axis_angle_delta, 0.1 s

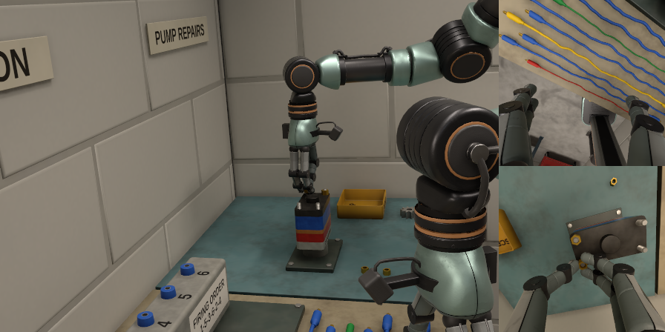R 480 -488 142, 0 0 -100, 61 79 0, 0, tips 0 -12 145, 12 7 146, -12 5 146. L 545 237 163, 0 0 -100, 0 -100 0, 126, tips 0 75 145, 12 -74 147, -12 -74 147. Base. Camera 789 687 521, -15 -95 -26, -98 18 -8

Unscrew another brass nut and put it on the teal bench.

right position: 0.1 0.0 0.2; rotation: 0.00 0.00 1.00 28.5; gripper: 0.0; thumb: 0.0 1.2 -0.5; index: 0.0 -1.0 -0.4; middle: 0.0 -0.7 -0.3
left position: 0.0 0.0 0.0
base: 0.0 0.0 0.0
